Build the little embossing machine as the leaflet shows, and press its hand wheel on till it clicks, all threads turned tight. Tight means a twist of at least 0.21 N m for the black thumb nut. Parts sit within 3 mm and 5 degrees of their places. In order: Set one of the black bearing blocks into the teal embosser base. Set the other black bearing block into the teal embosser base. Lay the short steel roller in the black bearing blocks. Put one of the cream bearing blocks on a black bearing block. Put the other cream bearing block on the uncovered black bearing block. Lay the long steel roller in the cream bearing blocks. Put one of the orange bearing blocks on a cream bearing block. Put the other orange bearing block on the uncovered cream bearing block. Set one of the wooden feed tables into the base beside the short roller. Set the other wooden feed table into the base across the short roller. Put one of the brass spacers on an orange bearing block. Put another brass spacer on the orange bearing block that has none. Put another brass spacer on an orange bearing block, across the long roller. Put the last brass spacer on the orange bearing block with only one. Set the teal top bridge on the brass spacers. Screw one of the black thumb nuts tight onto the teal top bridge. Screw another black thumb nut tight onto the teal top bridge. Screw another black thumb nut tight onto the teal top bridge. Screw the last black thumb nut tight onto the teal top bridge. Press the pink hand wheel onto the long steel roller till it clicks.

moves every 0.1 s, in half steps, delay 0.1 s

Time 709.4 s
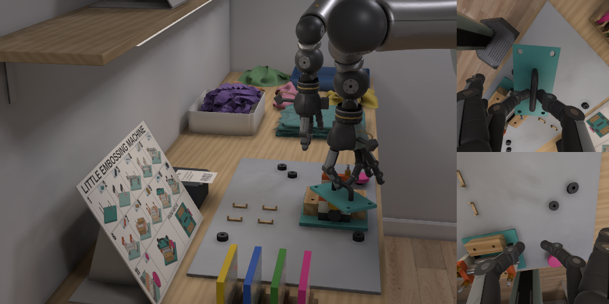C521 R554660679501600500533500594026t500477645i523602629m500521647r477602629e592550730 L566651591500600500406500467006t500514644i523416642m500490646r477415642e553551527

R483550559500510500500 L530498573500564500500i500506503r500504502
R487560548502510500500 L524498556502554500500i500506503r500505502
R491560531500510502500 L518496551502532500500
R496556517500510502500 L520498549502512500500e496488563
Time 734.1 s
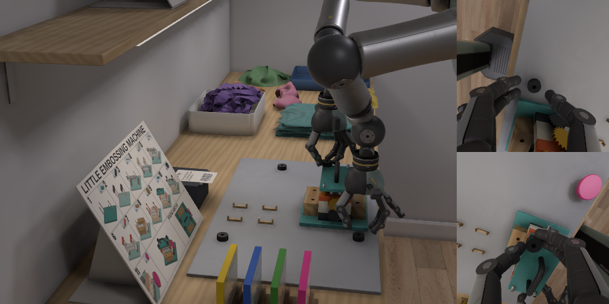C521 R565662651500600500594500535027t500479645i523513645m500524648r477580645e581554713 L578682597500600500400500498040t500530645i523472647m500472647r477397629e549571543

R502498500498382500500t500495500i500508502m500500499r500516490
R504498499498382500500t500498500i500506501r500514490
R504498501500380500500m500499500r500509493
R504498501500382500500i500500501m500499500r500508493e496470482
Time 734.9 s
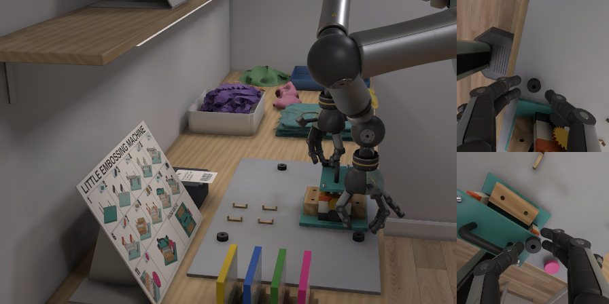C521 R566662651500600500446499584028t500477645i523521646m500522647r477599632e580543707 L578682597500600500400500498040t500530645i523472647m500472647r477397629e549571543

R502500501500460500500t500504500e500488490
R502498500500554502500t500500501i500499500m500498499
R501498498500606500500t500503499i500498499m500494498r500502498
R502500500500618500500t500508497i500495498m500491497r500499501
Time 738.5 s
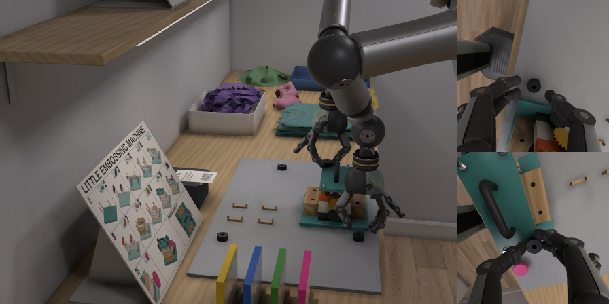C521 R566663651500600500409500541022t500481644i523509644m500521647r477595636e579540705 L578682597500600500400500498040t500530645i523472647m500472647r477397629e549571543

R502498500500604500500t500510497e501520514
R500498500500616502500
R500498500500618502500
R502498500500620500500
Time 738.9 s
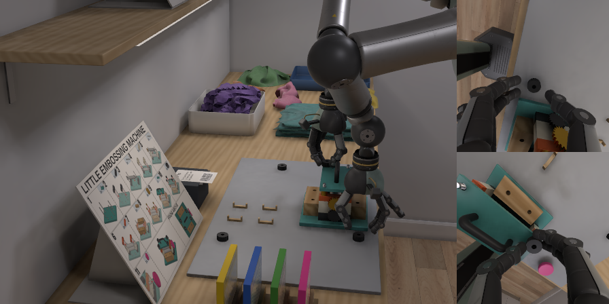C521 R566663651500600500452500588022t500481644i523509644m500521647r477586642e580544708 L578682597500600500400500498040t500530645i523472647m500472647r477397629e549571543

R500498500500620500500
R500498502500616500500
R502498501502618500500e502522508
R502498501502622500500
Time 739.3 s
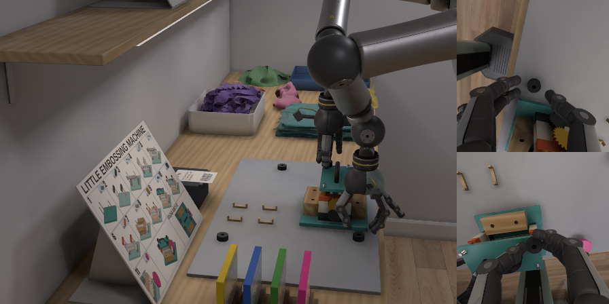C521 R565663651500600500538500592022t500482644i523509644m500521647r477585643e581551712 L578682597500600500400500498040t500530645i523472647m500472647r477397629e549571543

R502498500500618502500
R502498501500616502500
R502498501500620500500t500506498i500499500m500493498r500502499
R502496501500618500500t500501500i500499500m500499500r500501500e504522507
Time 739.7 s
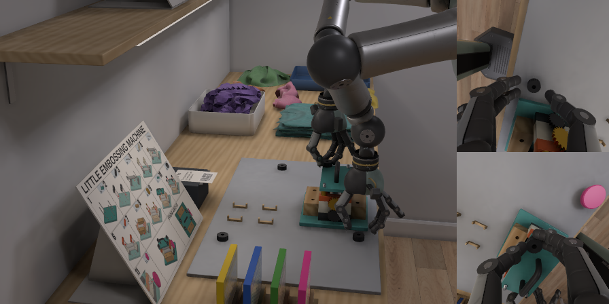C521 R565663651500600500593500538022t500482644i523509644m500522647r477585643e581557714 L578682597500600500400500498040t500530645i523472647m500472647r477397629e549571543

R504496499500582500500t500499500i500501500m500501500
R503498497500492500500
R503498497500414500500t500499499i500502500r500499500
R504498499500386500500i500502500m500501499r500499501e493470489
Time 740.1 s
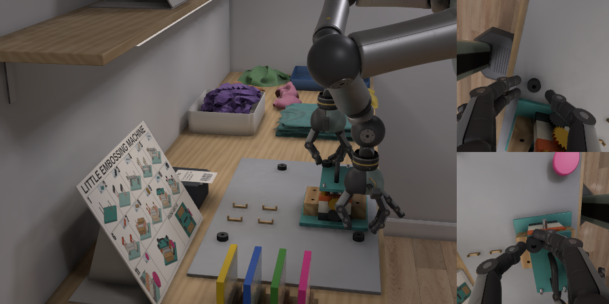C521 R565663651500600500598499481025t500480645i523509644m500523647r477585642e582559715 L578682597500600500400500498040t500530645i523472647m500472647r477397629e549571543

R504498499500382500500t500496500i500506501m500504500r500502499
R504498499500382500500t500495500i500506501
R504498499500382500500m500503500r500502499
R502498501500380500500i500508501m500501500r500508495e495470487
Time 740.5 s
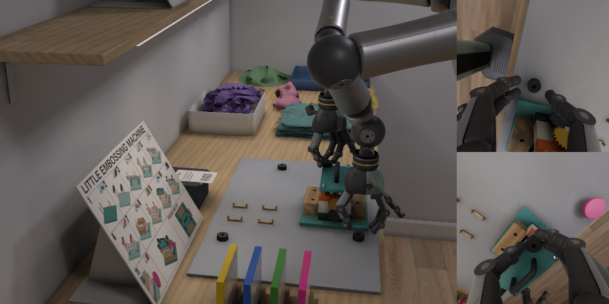C521 R565663651500600500578500563031t500477644i523514644m500526647r477586642e581554713 L578682597500600500400500498040t500530645i523472647m500472647r477397629e549571543

R504498501500380498500i500508501m500498500r500510493
R504498501498382499500i500507501r500508494
R504500501498382500500t500502500i500498501r500512490 L502500500
R502498501498384500500t500504501i500497501m500495500
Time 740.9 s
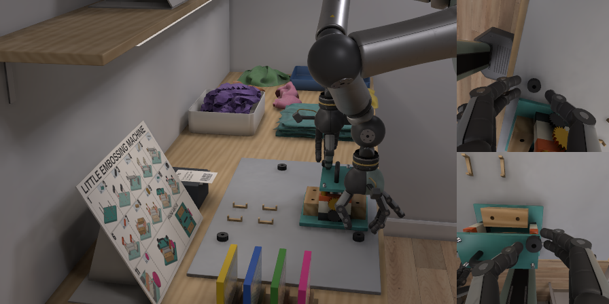C521 R566663651500600500498500600033t500474644i523522646m500525647r477594637e580548710 L578683597500600500400500498040t500530645i523472647m500472647r477397629e549571543

R504498501500382500500m500495500r500508493e497470480
R504500501500382500500t500504501i500496500m500495500
R502498501500418500500t500505500i500497500m500499500
R502498500500510500500t500502499i500499499m500498499r500502498
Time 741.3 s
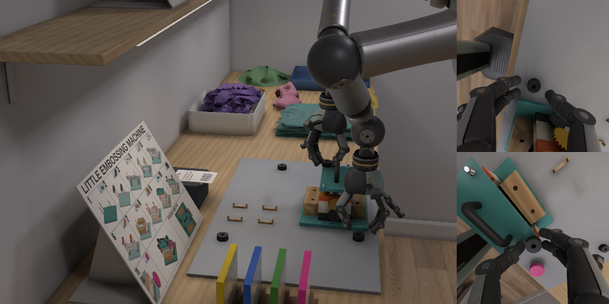C521 R566663651500600500421500562026t500478645i523518646m500522647r477600632e579542706 L578683597500600500400500498040t500530645i523472647m500472647r477397629e549571543

R501500498500588500500t500506498i500497499m500494498r500500499
R500500500500614500500t500509496i500494498m500490497r500497503
R502498500500616500500t500509496i500493498m500489497r500494504e503526514
R502498500500618502500t500510496i500494498m500489497r500494504
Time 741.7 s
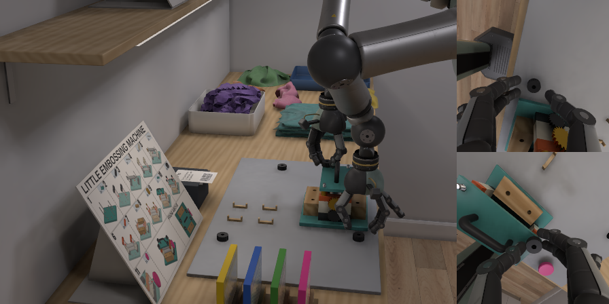C521 R566663651500600500453500588023t500481645i523515645m500521647r477597634e580545708 L578682597500600500400500498040t500530645i523472647m500472647r477397629e549571543

R502498500502618501500i500496499m500488497r500494504
R502498501500620500500r500493504
R502498501500618500500r500493504
R502498500500618500500t500510497r500493504e502522510
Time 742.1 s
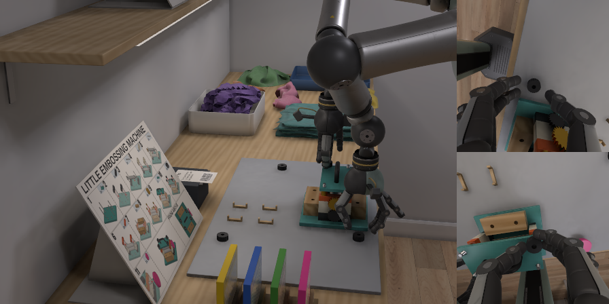C521 R565663651500600500539500592022t500481644i523509644m500521647r477590639e581551712 L578682597500600500400500498040t500530645i523472647m500472647r477397629e549571543

R502498500500618502500r500493504
R502498500500618502500r500493504
R502498500500620500500t500506498m500492498r500497501
R502498500500620500500t500501500m500499500r500503498
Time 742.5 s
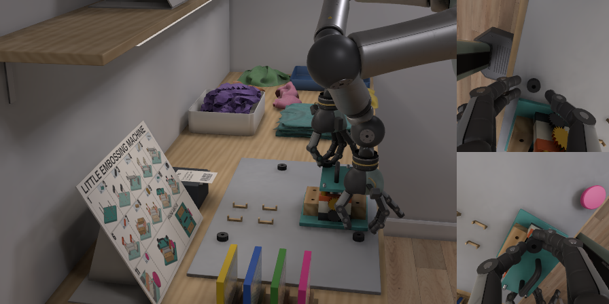C521 R565663651500600500592500538022t500481644i523508644m500521647r477583643e581557714 L578682597500600500400500498040t500530645i523472647m500472647r477397629e549571543

R502496500500582500500t500499500i500501500m500501500r500505497e500512502
R503496497500490500500
R503498497500414500500t500499499i500502500m500501499
R503498497500384500500t500499499i500502500m500501500
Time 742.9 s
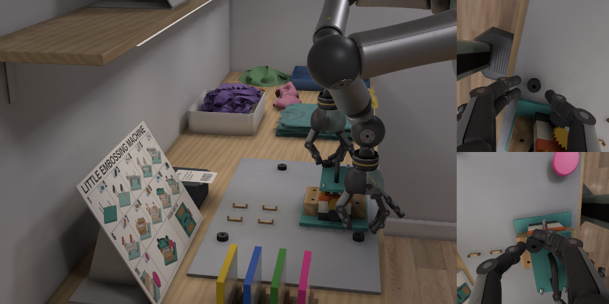C521 R565663651500600500598500481025t500479645i523509644m500523647r477584642e582559715 L578683597500600500400500498040t500530645i523472647m500472647r477397629e549571543

R504498499500380500500t500496499i500505500m500504500e495472487
R504498499500382500500t500494500i500510502r500508495 Le499494504
R502498501500382500500t500495500i500511502m500502499r500511493
R502498501498382500500t500498501i500510503m500499500r500511493
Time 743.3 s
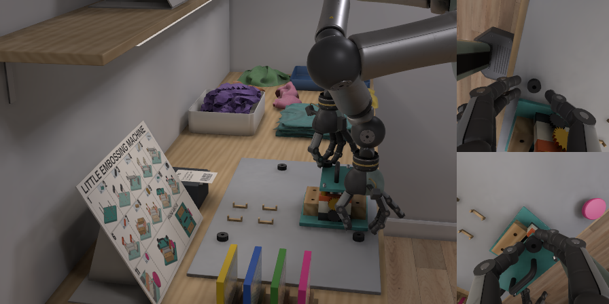C521 R566663651500600501577499564031t500476644i523514644m500525647r477586641e581553712 L578683597500600500400500498040t500530645i523472647m500472647r477397629e549571543

R504500501500382498500r500509494
R504498501500380498500r500508494
R504498501498384500500t500502500i500497500m500497500
R504498501498384500500t500505500i500494500m500494500r500503497e499472486
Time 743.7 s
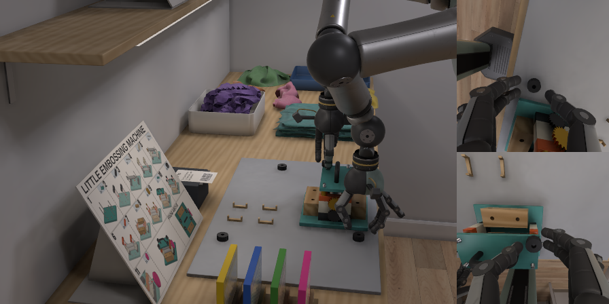C521 R566663651500600501498499600033t500474645i523523647m500525647r477600632e580548710 L578682597500600500400500498040t500530645i523472647m500472647r477397629e549570543

R502498501500380500500t500505500
R504500501500380500500t500504500i500495500m500494500
R502500501500400500500t500505500m500499499
R502498500500444500500t500503499i500497499m500495498r500502498
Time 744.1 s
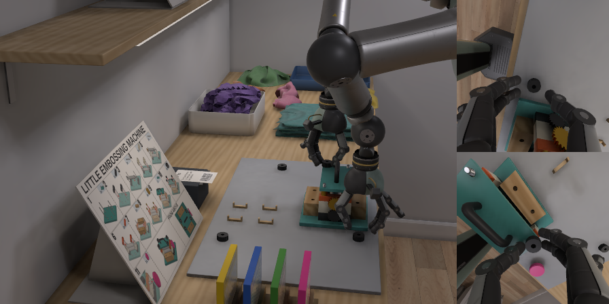C521 R566663651500600500422500562025t500479645i523517647m500521647r477600632e580542706 L578682597500600500400500498040t500530645i523472647m500472647r477397629e549571543

Rt500507497i500495498m500492497r500499500
Rt500510496i500492497m500488496r500496503
Rr500494504
R502498500500518500500t500510496m500487496r500495503
